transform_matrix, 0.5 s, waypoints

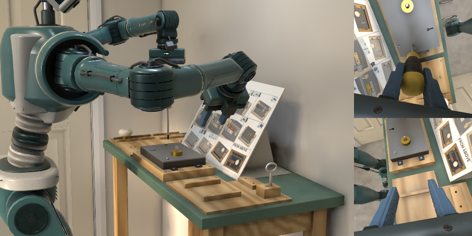R 409 -259 192, 0 67 -74, 100 1 0, 48. L 410 72 240, 1 -1 -100, -87 49 -1, 29. Base. Camera -223 -1515 477, 38 90 -20, 92 -39 0
right matrix: -0.007 1.000 -0.002 0.409 0.741 0.006 0.671 -0.259 0.671 0.003 -0.741 0.192; gripper: 0.048
left matrix: -0.487 -0.874 0.007 0.410 -0.874 0.487 -0.007 0.072 0.002 -0.009 -1.000 0.240; gripper: 0.029
base: 0.000 0.000 0.000

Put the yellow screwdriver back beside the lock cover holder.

right matrix: -0.007 1.000 -0.002 0.409 0.742 0.006 0.671 -0.259 0.671 0.003 -0.742 0.192
left matrix: 0.349 -0.937 -0.004 0.411 -0.905 -0.336 -0.261 -0.014 0.243 0.095 -0.965 0.257; gripper: 0.001
